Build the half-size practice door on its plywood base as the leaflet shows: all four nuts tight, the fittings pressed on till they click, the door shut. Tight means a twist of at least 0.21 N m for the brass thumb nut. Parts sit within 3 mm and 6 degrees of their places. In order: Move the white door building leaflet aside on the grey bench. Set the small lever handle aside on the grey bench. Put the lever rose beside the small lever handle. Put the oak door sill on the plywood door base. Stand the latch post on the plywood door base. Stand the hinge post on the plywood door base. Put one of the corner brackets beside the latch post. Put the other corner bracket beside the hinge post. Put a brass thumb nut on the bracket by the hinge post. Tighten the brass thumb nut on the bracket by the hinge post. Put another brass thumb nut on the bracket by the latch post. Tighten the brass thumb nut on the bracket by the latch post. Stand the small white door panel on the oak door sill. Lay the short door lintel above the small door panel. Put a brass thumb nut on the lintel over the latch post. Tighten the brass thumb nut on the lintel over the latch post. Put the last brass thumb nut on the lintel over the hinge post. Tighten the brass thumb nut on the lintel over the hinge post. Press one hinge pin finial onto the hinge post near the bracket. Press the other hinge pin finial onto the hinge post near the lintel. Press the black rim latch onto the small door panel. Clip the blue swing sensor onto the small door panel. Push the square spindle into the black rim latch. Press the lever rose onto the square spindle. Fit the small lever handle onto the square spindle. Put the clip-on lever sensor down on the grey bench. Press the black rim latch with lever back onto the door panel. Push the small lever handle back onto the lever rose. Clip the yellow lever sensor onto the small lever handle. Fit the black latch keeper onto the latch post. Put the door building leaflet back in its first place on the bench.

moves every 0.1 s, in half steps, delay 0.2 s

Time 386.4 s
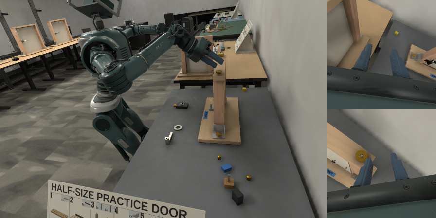C529 R550564448576564495540447426041e454549402 L534571614582557498497500400039e431539662

R491598448425456522500
R485600453429456524500
R481600455434458526500
R479598459439460526500
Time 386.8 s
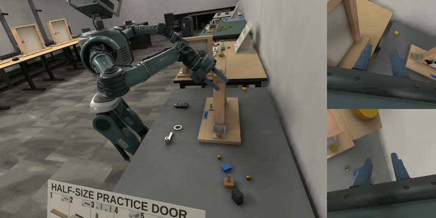C529 R550584436571568480566427483040e452552401 L534571614582557498497500400039e431539662

R476600463443460525500e495508499
R475600464448460525500
R474600466449462524500
R473602469452464525500
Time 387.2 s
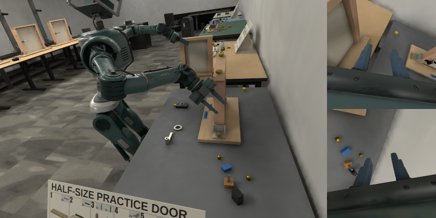C529 R546606427565569468575445536040e451554401 L534571614582557498497500400039e431539662

R473598474458466524500
R474588475464470521500
R479576480469476518500
R485556486477482513500
